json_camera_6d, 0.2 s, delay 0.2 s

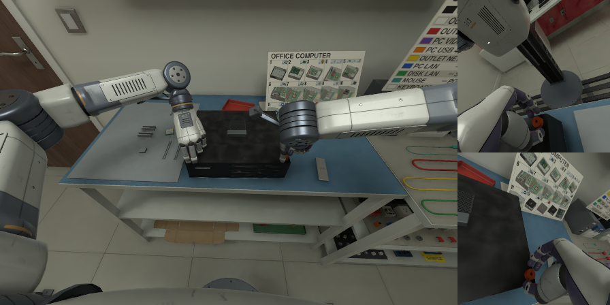R 180 8 530, -1 67 74, 60 -59 54, 25, tips 15 27 124, 24 67 125, 6 66 125, -10 41 66, -21 39 60. L -123 6 532, 1 67 74, -34 -69 64, 25, tips 15 -27 124, 23 -67 125, 6 -67 125, -10 -40 66, -22 -39 59. Base. Head 4 48. Camera 510, 0 -67 -74
{"right": {"position": [0.180, 0.008, 0.530], "rotation": [-0.803, -0.451, 0.389, 0.595, -0.593, 0.543], "gripper": 0.025, "thumb": [0.015, 0.027, 0.124], "index": [0.024, 0.067, 0.125], "middle": [0.006, 0.066, 0.125], "ring": [-0.010, 0.041, 0.066], "little": [-0.021, 0.039, 0.060]}, "left": {"position": [-0.123, 0.006, 0.532], "rotation": [-0.942, 0.256, -0.216, -0.335, -0.695, 0.636], "gripper": 0.025, "thumb": [0.015, -0.027, 0.124], "index": [0.023, -0.067, 0.125], "middle": [0.006, -0.067, 0.125], "ring": [-0.010, -0.040, 0.066], "little": [-0.022, -0.039, 0.059]}, "base": [0.000, 0.000, 0.000], "head": [0.071, 0.837]}

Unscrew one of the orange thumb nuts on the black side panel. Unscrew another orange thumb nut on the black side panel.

{"right": {"position": [0.180, 0.008, 0.528], "rotation": [0.056, -0.740, 0.671, 0.998, 0.043, -0.036], "gripper": 0.020, "thumb": [0.015, 0.031, 0.124], "index": [0.024, 0.063, 0.125], "middle": [0.006, 0.062, 0.125], "ring": [-0.010, 0.041, 0.066], "little": [-0.021, 0.039, 0.060]}, "left": {"position": [-0.123, 0.006, 0.532], "rotation": [-0.792, -0.451, 0.412, 0.610, -0.590, 0.528], "gripper": 0.020, "thumb": [0.015, -0.031, 0.124], "index": [0.023, -0.062, 0.125], "middle": [0.006, -0.063, 0.125], "ring": [-0.010, -0.040, 0.065], "little": [-0.021, -0.039, 0.060]}, "base": [0.000, 0.000, 0.000], "head": [0.071, 0.837]}
